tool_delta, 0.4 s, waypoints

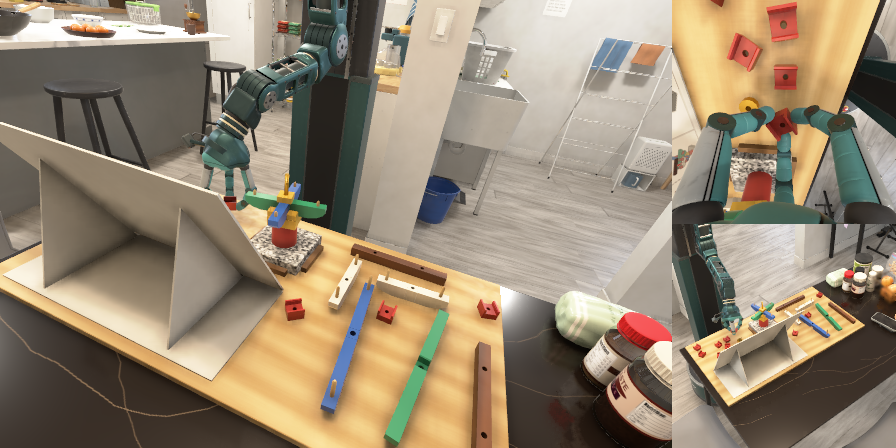R -194 382 650, -1 100 -1, 73 1 68, 26, tips 0 -22 152, 15 9 151, -21 12 152. Base. Camera 444, 6 54 84, 99 -12 0

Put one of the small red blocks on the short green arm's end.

R456499406502498514485t500510496i495497498m511491495 B500500500
